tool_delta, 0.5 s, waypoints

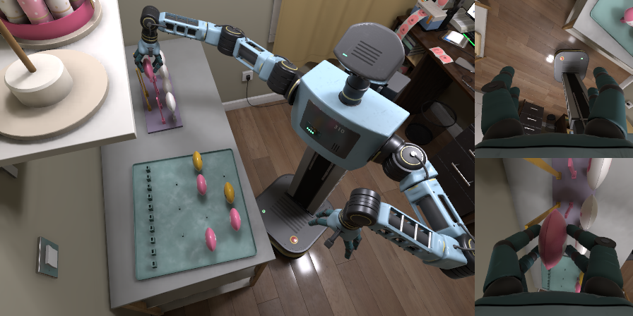R -352 867 967, -25 97 -8, 93 26 27, 33, tips 19 -24 130, 19 25 131, -19 25 131, -19 -25 131. L 310 837 246, 0 100 0, -70 0 72, 112, tips 19 66 131, 19 -66 131, -19 -66 131, -19 66 131. Base. Camera 1157, 3 86 52, 100 -3 0

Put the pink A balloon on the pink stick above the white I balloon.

R510506505500500500485t500507498i500486496m500487496r500513496 L500500500 B500500500
